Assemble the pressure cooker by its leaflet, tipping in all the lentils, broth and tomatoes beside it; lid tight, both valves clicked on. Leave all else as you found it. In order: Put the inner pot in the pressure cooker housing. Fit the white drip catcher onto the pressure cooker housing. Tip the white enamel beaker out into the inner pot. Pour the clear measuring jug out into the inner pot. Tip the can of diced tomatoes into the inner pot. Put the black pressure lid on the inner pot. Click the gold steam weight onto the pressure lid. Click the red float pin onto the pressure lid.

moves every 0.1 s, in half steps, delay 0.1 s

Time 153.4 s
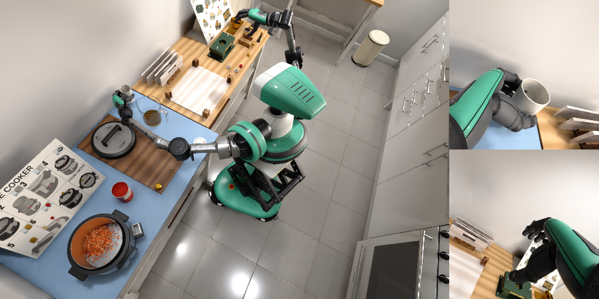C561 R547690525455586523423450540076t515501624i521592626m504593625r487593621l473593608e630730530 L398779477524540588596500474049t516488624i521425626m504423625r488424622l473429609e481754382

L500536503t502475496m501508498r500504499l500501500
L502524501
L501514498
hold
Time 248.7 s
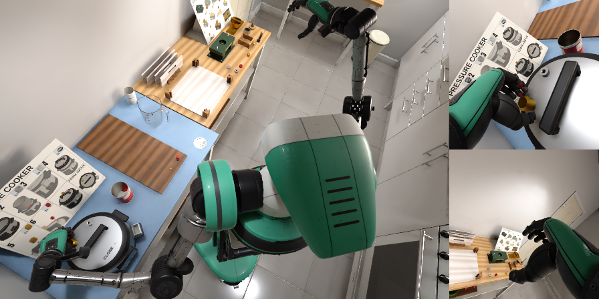C561 R577620440474586543455449574076t515501624i521592626m504593625r487593621l473593608e645662387 L394743273499600499544500410041t516482624i521425625m503425626r488424621l472422609e484707248

hold
Lt499500500
hold
L500488500
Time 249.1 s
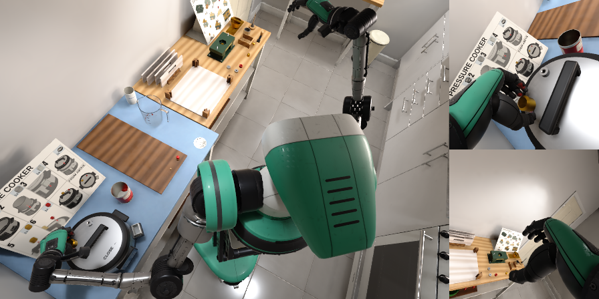C561 R577620440474586543455449574076t515501624i521592626m504593625r487593621l473593608e645662387 L394743273499600499544500410042t515482624i521425625m503425626r488424621l472422609e484707248

L500468500
L491464511
L480478528
L478498534
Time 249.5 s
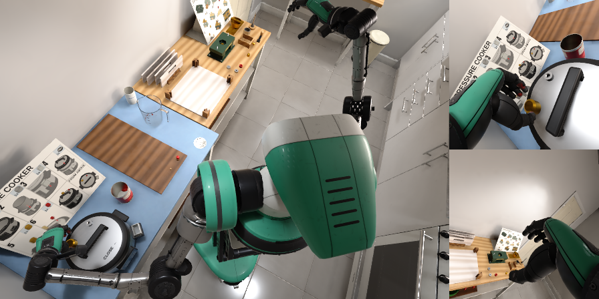C561 R577620440474586543455449574076t515501624i521592626m504593625r487593621l473593608e645662387 L392738276499600499544500410042t515482624i521425625m503425626r488424621l472422609e481705248

L485512522
L493522509
L499526502
L501530498
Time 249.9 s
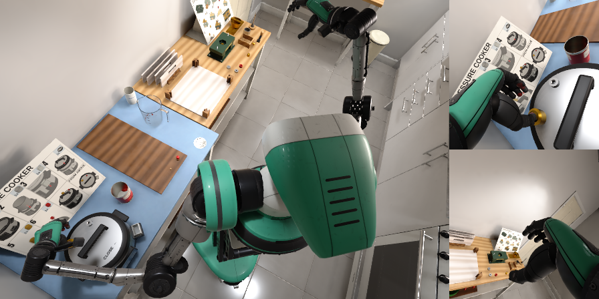C561 R578621441474586543456449574076t515501624i521592626m504593625r487593621l473593608e645662387 L390739279499600499544499410044t514484624i521425625m503425626r488424621l472422609e479706249

Lt500497501
Lt502497501
L495528496
Lt503496501
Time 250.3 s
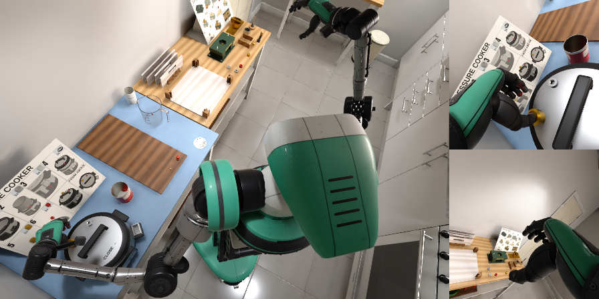C561 R578621441474586543456449574076t515501624i521592626m504593625r487593621l473593608e645662387 L390739279499600497544498410044t514484624i521425625m503425626r488424621l472422609e479705249

L498520496t502498501i500497500m501497500r500498500l500498500
L499506494t502498500
L498490496i500498500r500498500
L498470499t502500500
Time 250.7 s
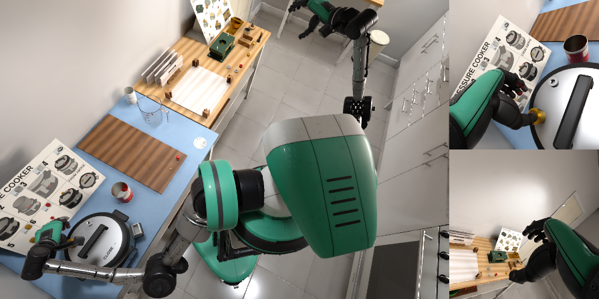C561 R577620440474586543455449574076t515501624i521592626m504593625r487593621l473593608e645662387 L390738279500600498544499410045t516482625i521422625m504422626r488422621l472420609e479705249

L515458517503506502500t500501500
L541464545502516501500t499502500
L562478573500524500500
L573490591500530500500
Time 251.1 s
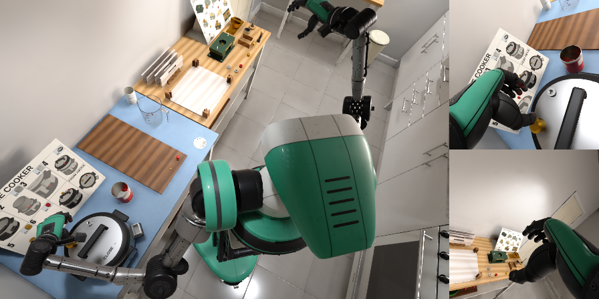C561 R578620440474586543455449574076t515501624i521592626m504593625r487593621l473593608e645662387 L400731290498600499532500405046t515484625i521422625m504422626r488422621l472420609e481706248

L578496601501532498500
L580498602501534498500
L580500602501534498500
L581498603501534498500
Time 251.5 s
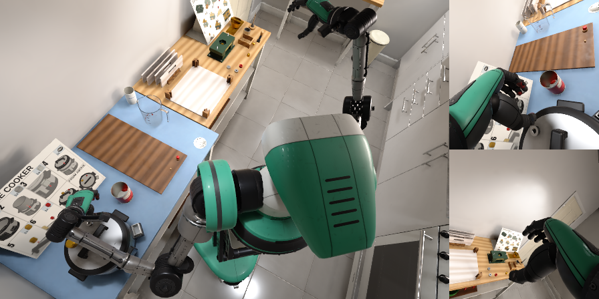C561 R577620440474586543455449574076t515501624i521592626m504593625r487593621l473593608e645662387 L417731312498600499508500400047t515484625i521422625m504422626r488422621l472420609e484709249

L583498605501536498500
L581498603503536500500
L581500603503536500500
L580506602501536498500
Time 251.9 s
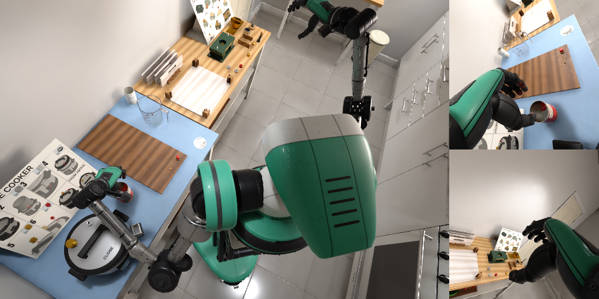C561 R577620440474586543455449574076t515501624i521592626m504593625r487593621l473593608e645662387 L435731334498600501481500402047t515484625i521422625m504422626r488422621l472420609e482711253

L578520601501538498500e460500527
L577534600501538498500
L573550594501538498500
L568566588501538498500
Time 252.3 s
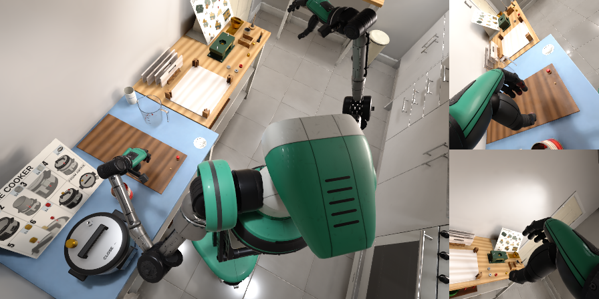C561 R577620440474586543455449574076t515501624i521592626m504593625r487593621l473593608e645662387 L451739354499600501454500411047t515484625i521422625m504422626r488422621l472420609e473712260

L562578583503538500500
L558586577503536500500
L557592573502536501500
L553594571502536501500
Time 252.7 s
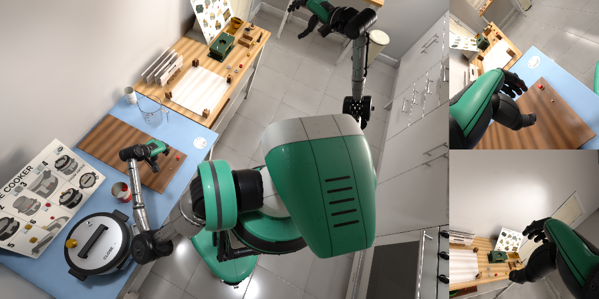C561 R577620440474586543455449574076t515501624i521592626m504593625r487593621l473593608e645662387 L465758371500600501432500427047t515484625i521422625m504422626r488422621l472420609e466714273

L550590568503534500500e497526577
L547582563503530500500e507528577
L540566550500524500500
L528548535500518500500
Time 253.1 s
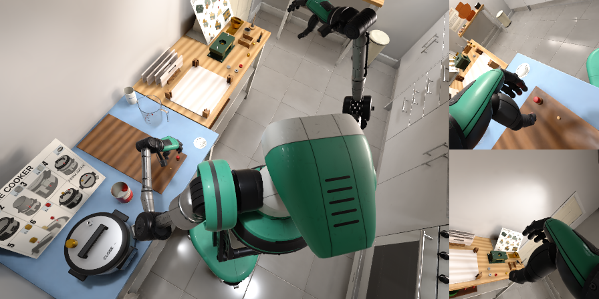C561 R577621441474586543455449574076t515501624i521592626m504593625r487593621l473593608e645662387 L474774383501600501418501443047t515484625i521422625m504422626r488422621l472420609e466719289

L515530520502510501500
L507512508
L502502501
hold
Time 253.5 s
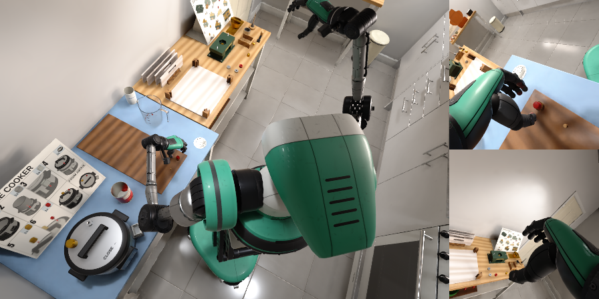C561 R577620440474586543455449574076t515501624i521592626m504593625r487593621l473593608e645662387 L476777385500600501417501445047t515484625i521422625m504422626r488422621l472420609e467720293

hold
L500514500t500495500i500505500m500506500r500505500l500505500
L502530501498502499500
L503540500t500495500i500505500m500506500r500505500l500505500
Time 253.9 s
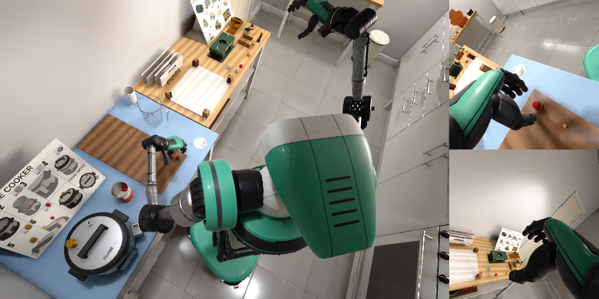C561 R577620440474586543455449574076t515501624i521592626m504593625r487593621l473593608e645662387 L476780385500600501416501445039t515481625i521426625m504427626r488425621l472424609e468721293

L501542498t500495500i500505500m500506500r500505500l500505500
L501540498t500495500i500505500m500506500r500505500l500505500
L500534500t500495500i500505500m500506500r500505500l501505500
L500520500t500495500i500505500m500506500r500505500l501505500
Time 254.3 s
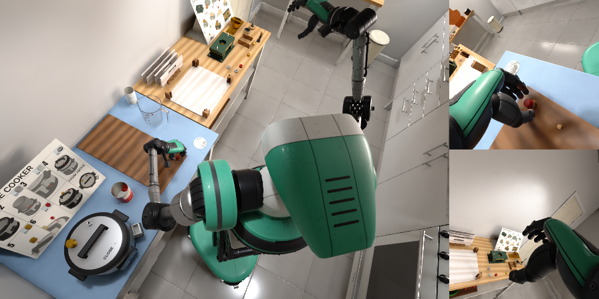C561 R577620440474586543455449574076t515501624i521592626m504593625r487593621l473593608e645662387 L476789385501600501416501446026t516475625i521433625m504435626r488432621l472431609e470722295

Lt499495500i500505500m500506500r500505500l500505500
Lt499495500i500505500m500506500r500505500l500505500
Lt500495500i500505500m500506500r500505500l500505500
Lt500494500i500505500m500506500r500505500l500505500
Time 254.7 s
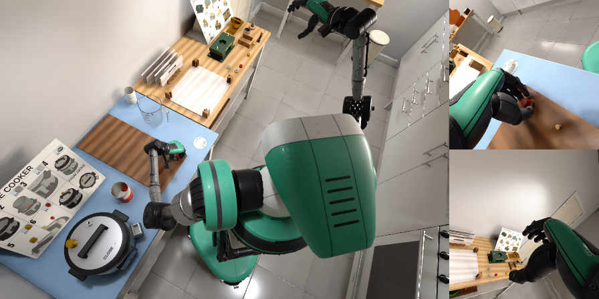C561 R577620440474586543455449574076t515501624i521592626m504593625r487593621l473593608e645662387 L476789385501600501416501446014t515469625i521439626m504441626r488438621l473437609e470722295

Lt500499500i500505500m500501500r500505500l500505500
Li500506500m500500499r500505500l500505500
Lt500493498i500502499m500504498r500507500l500507500
Lt501488497i500503498m500505498r500506500
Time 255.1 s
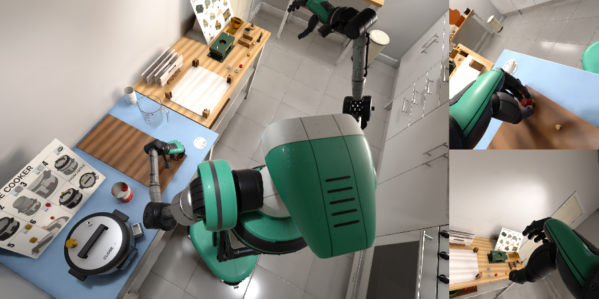C561 R577620440474586543455449574076t515501624i521592626m504593625r487593621l473593608e645662387 L476789385501600501416501446011t515468625i521442626m504442626r488446622l472444609e470722295

Lt501489497m500504499
Lt501490497i500504498
Lt501489497i499505498m500505498
L500498500t501489497i499506498m500506498
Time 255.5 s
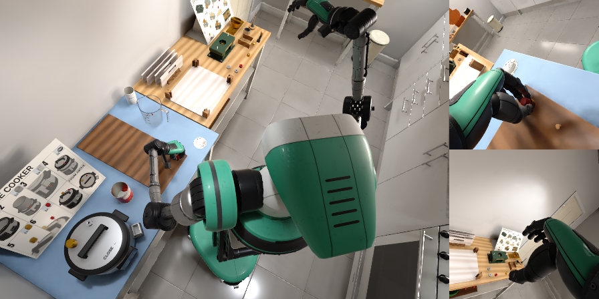C561 R577620440474586543455449574076t515501624i521592626m504593625r487593621l473593608e645662387 L476789385501600501416501446009t515466624i521441625m504442626r488448622l472446609e470722295

L500480500t501488496
L497460495500496500500t501487496i500507498
L483438479500484500500
L471424459500474500500m501506497
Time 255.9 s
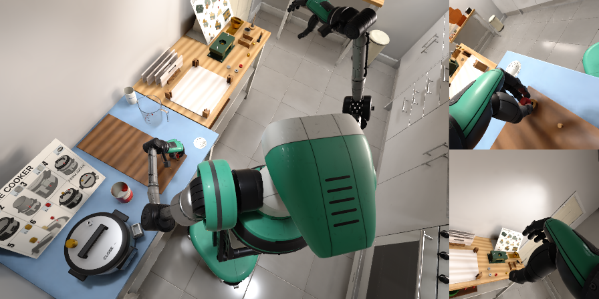C561 R577621441474586543455450574076t515501624i521592626m504593625r487593621l473593608e645662387 L474781383500600501419501441008t515465624i521441625m504443626r488448622l472446609e468720291

L460410445501464498500t501487496i499508497e493476415
L453404437501458498500t501485495i499509497m501507497e504476411
L450402434501456498500t501483494i499510497m500507497e512474415
L450402434500456500500t501482494e518476423
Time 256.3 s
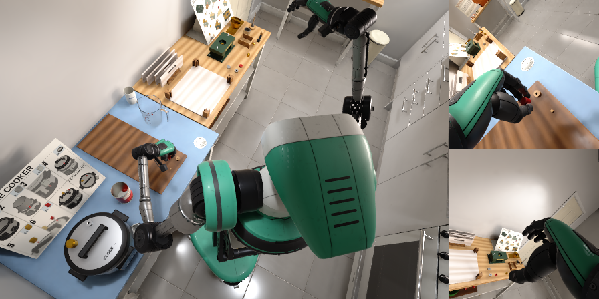C561 R577620440474586543455449574076t515501624i521592626m504593625r487593621l473593608e645662387 L465761370501600503439502420008t516465624i521441625m504443626r488448622l472446609e468715272

L447404432498456499500i499510496e526480432
L443412427498454499500e537486437
L438424417500452500500
L433438411501450498500
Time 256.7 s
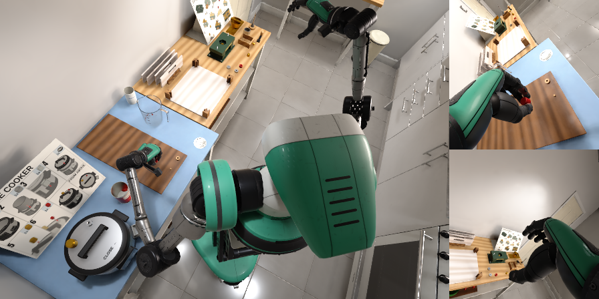C561 R577620441474586543455450574076t515501624i521592626m504593625r487593621l473593608e645662387 L452742355500600503470503405008t516465624i521441625m504443626r488448622l472446609e476712258

L426458403501450498500
L423476398500450500500
L421490396500452500500
L421498396500452500500
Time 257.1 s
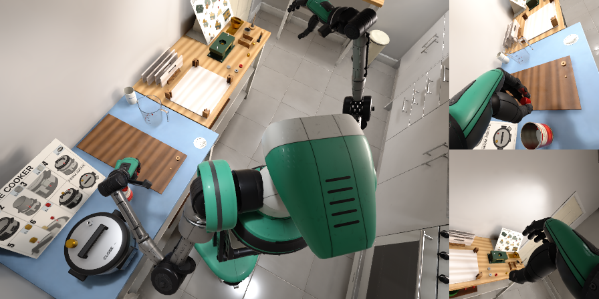C561 R577620440474586543455449574076t515501624i521592626m504593625r487593621l473593608e645662387 L434736331499600505510505401008t516465624i521441625m504443626r488448622l472446609e489711249

L420502395500454500500
L420502395500454500500
L420500395500454500500t500483494i500511496
L421500396499454502500
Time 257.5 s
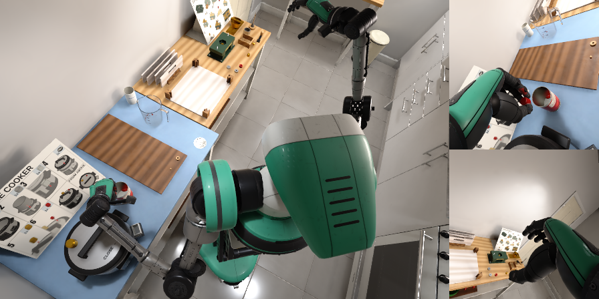C561 R577620440474586543455449574076t515501624i521592626m504593625r487593621l473593608e645662387 L419736312498600505539505408008t515465624i521441625m504443626r488448622l472446609e496710246

L428500404499458502500
L438502417500464500500
L453502437500472500500
L468500457499480502500
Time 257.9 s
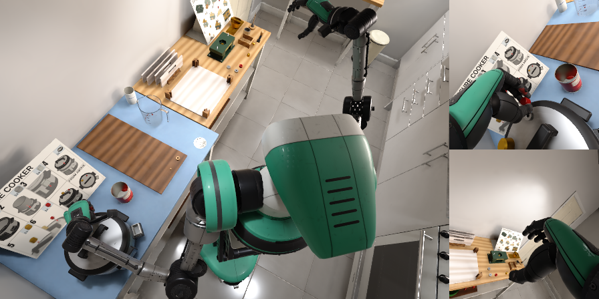C561 R577620440474586543455449574076t515501624i521592626m504593625r487593621l473593608e645662387 L406736295497600504561505421008t515465624i522441625m504443626r488448622l472446609e496709245

L482500478
Lt499489496i499508497m501506497
hold
hold
